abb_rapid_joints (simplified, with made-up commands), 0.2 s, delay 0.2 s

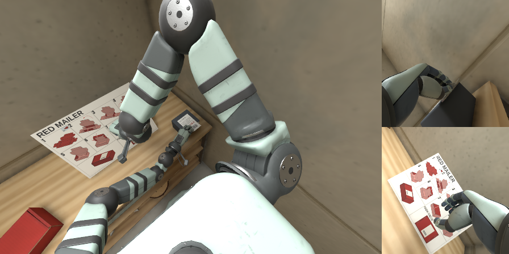R joints 130 2 47 124 39 36 2, 468 9 1020, 22 8 -97, 91 35 23, 32, tips 13 20 104, 18 65 106, 3 64 105, -11 64 102. L joints 50 -6 57 63 -45 -1 -114, 381 -271 865, 26 -78 -57, -18 54 -82, 0, tips 12 -36 103, 17 -45 104, 3 -46 104, -10 -45 102. Torso joints 798. Base. Head -39 59. Camera 107 -44 1515, 39 -32 -86, -63 -78 0
T_ROB_R: MoveAbsJ [129.9,2.4,47.1,124.1,38.9,35.9,2.2], v10, fine, tool0;
T_ROB_R: g_MoveTo 31.7;
T_ROB_R: Set_thumb [12.9,20.5,103.5];
T_ROB_R: Set_index [17.9,65.3,105.7];
T_ROB_R: Set_middle [3.3,64.3,105.4];
T_ROB_R: Set_ring [-10.5,64.1,102.3];
T_ROB_L: MoveAbsJ [50.2,-6.0,56.6,62.9,-44.8,-0.6,-113.6], v10, fine, tool0;
T_ROB_L: g_MoveTo 0.0;
T_ROB_L: Set_thumb [12.4,-35.6,102.6];
T_ROB_L: Set_index [17.1,-45.2,104.2];
T_ROB_L: Set_middle [3.0,-46.0,103.8];
T_ROB_L: Set_ring [-10.2,-45.0,102.1];
Set_torso [798.3];
Set_base [0.0,0.0,0.0];
Set_head [-39.1,59.5];

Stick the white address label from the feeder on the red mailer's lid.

T_ROB_R: MoveAbsJ [129.8,2.3,47.1,124.1,38.9,36.1,2.2], v10, fine, tool0;
T_ROB_R: g_MoveTo 31.8;
T_ROB_R: Set_thumb [12.8,20.5,103.3];
T_ROB_R: Set_index [18.1,66.1,104.9];
T_ROB_R: Set_middle [3.3,64.2,105.4];
T_ROB_R: Set_ring [-10.5,64.2,102.2];
T_ROB_L: MoveAbsJ [53.8,-3.9,58.4,70.3,-42.4,2.4,-115.2], v150, fine, tool0;
T_ROB_L: Set_thumb [13.9,-43.4,99.6];
T_ROB_L: Set_index [16.9,-39.9,102.0];
T_ROB_L: Set_middle [3.6,-44.8,103.5];
T_ROB_L: Set_ring [-10.0,-43.3,101.4];
Set_torso [799.2];
Set_base [0.0,-0.1,0.0];
Set_head [-39.0,59.5];
